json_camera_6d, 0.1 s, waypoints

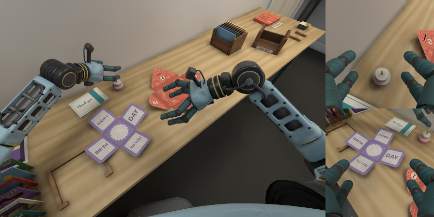R 20 -12 478, -82 29 50, 6 -81 58, 89, tips 19 -53 131, 19 52 132, -19 52 132, -19 -53 131. L -221 -158 631, 29 -29 91, 93 30 -21, 70, tips 19 43 131, 19 -43 131, -19 -43 131, -19 43 131. Base. Head -11 54. Camera 543, 0 -58 -81
{"right": {"position": [0.020, -0.012, 0.478], "rotation": [-0.570, -0.506, -0.648, 0.063, -0.813, 0.579], "gripper": 0.089, "thumb": [0.019, -0.053, 0.131], "index": [0.019, 0.052, 0.132], "middle": [-0.019, 0.052, 0.132], "ring": [-0.019, -0.053, 0.131]}, "left": {"position": [-0.221, -0.158, 0.631], "rotation": [0.210, -0.911, -0.355, 0.932, 0.296, -0.208], "gripper": 0.070, "thumb": [0.019, 0.043, 0.131], "index": [0.019, -0.043, 0.131], "middle": [-0.019, -0.043, 0.131], "ring": [-0.019, 0.043, 0.131]}, "base": [0.000, 0.000, 0.000], "head": [-0.201, 0.950]}

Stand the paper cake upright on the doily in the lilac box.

{"right": {"position": [0.020, -0.012, 0.478], "rotation": [-0.568, -0.510, -0.646, 0.066, -0.810, 0.582], "gripper": 0.089, "thumb": [0.019, -0.053, 0.131], "index": [0.019, 0.053, 0.132], "middle": [-0.019, 0.053, 0.132], "ring": [-0.019, -0.053, 0.132]}, "left": {"position": [-0.218, -0.151, 0.646], "rotation": [0.215, -0.909, -0.356, 0.931, 0.301, -0.208], "gripper": 0.071, "thumb": [0.019, 0.043, 0.131], "index": [0.019, -0.043, 0.131], "middle": [-0.019, -0.043, 0.131], "ring": [-0.019, 0.043, 0.131]}, "base": [0.000, 0.000, 0.000], "head": [-0.205, 0.949]}
